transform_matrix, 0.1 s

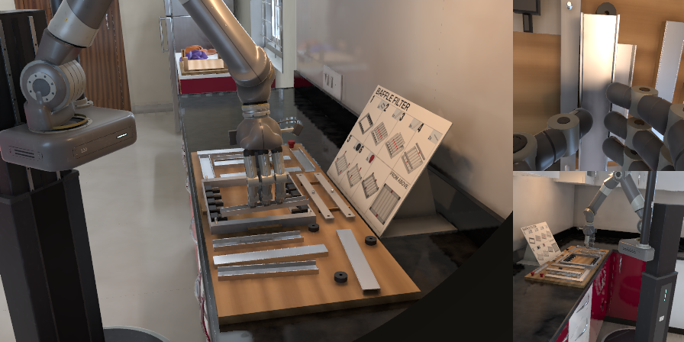R 566 111 114, 14 -11 -98, 64 -74 17, 10, tips 0 -18 176, 30 16 178, 0 16 179, -30 16 178. Base. Camera 1110 -828 586, -48 80 -36, 86 50 -3
matrix: 0.751 0.645 0.142 0.566 0.659 -0.745 -0.105 0.111 0.038 0.172 -0.984 0.114; gripper: 0.010; thumb: 0.000 -0.018 0.176; index: 0.030 0.016 0.178; middle: 0.000 0.016 0.179; ring: -0.030 0.016 0.178
base: 0.000 0.000 0.000

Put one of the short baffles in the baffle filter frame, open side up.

matrix: 0.760 0.632 0.151 0.540 0.649 -0.750 -0.129 0.145 0.032 0.196 -0.980 0.106; gripper: 0.000; thumb: 0.000 -0.007 0.172; index: 0.030 0.010 0.176; middle: 0.000 0.010 0.177; ring: -0.030 0.010 0.177
